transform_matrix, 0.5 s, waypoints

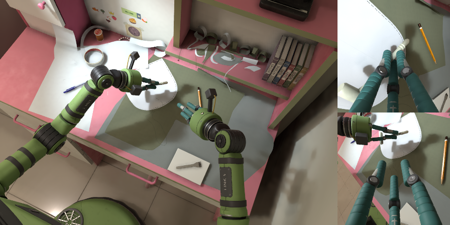R 596 -206 193, 41 72 -56, 87 -50 0, 29. L 699 -38 64, 53 -54 -65, 27 -62 74, 11. Camera 210 -325 1072, 37 17 -92, 42 -91 0
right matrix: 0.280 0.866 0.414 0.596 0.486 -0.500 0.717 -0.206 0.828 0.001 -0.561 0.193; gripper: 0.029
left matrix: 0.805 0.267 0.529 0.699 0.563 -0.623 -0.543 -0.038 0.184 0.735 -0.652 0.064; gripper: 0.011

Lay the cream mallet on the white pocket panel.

right matrix: 0.278 0.867 0.413 0.596 0.488 -0.498 0.717 -0.206 0.828 0.002 -0.561 0.193
left matrix: 0.711 0.498 0.496 0.715 0.703 -0.509 -0.497 -0.030 0.005 0.702 -0.712 0.024; gripper: 0.000
